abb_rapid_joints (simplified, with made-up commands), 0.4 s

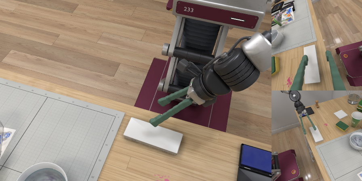R joints -52 71 -55 110 36 25 83, 530 -45 72, 10 -59 -80, -99 2 -14, 66. Torso joints 229. Camera 957 26 729, -58 -19 -79, -32 95 0
MoveAbsJ [-52.0,70.9,-54.6,110.4,35.7,24.9,82.7], v10, fine, tool0;
g_MoveTo 66.3;
Set_torso [228.8];

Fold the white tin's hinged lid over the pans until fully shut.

MoveAbsJ [-55.9,65.0,-59.2,115.5,33.0,27.1,81.5], v150, fine, tool0;
g_MoveTo 96.0;
